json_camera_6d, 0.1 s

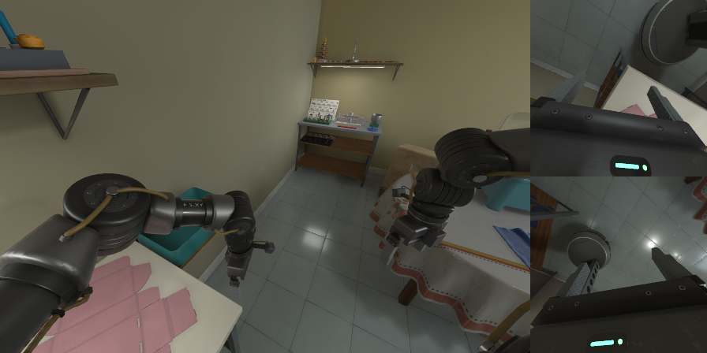R 360 198 494, 0 85 52, 95 -17 28, 110. L -69 319 607, 1 86 51, -20 50 -84, 110. Base. Head -19 31. Camera 722, 0 -85 -52
{"right": {"position": [0.360, 0.198, 0.494], "rotation": [-0.324, -0.493, 0.808, 0.946, -0.169, 0.277], "gripper": 0.110}, "left": {"position": [-0.069, 0.319, 0.607], "rotation": [0.979, 0.093, -0.180, -0.202, 0.503, -0.840], "gripper": 0.110}, "base": [0.000, 0.000, 0.000], "head": [-0.330, 0.549]}

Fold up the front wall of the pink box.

{"right": {"position": [0.360, 0.198, 0.493], "rotation": [-0.324, -0.494, 0.807, 0.946, -0.169, 0.276], "gripper": 0.110}, "left": {"position": [-0.069, 0.319, 0.607], "rotation": [0.979, 0.094, -0.179, -0.202, 0.504, -0.840], "gripper": 0.110}, "base": [0.000, 0.000, 0.124], "head": [-0.331, 0.549]}
